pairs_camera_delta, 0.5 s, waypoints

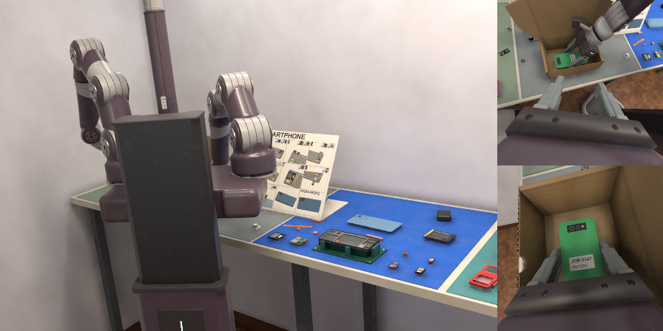R -195 150 2041, -42 67 61, 63 -27 73, 71. L -360 7 1872, 70 52 48, 45 20 -87, 60. Base. Camera 716, -10 -96 -28

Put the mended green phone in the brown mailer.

R: position x=+0 y=+3 z=+1 rotation rx=-0.2 ry=+0.1 rz=-0.3 grip=+13 | L: position x=+0 y=+0 z=+0 | base forward=+0 left=+0 turn_left=+0.0
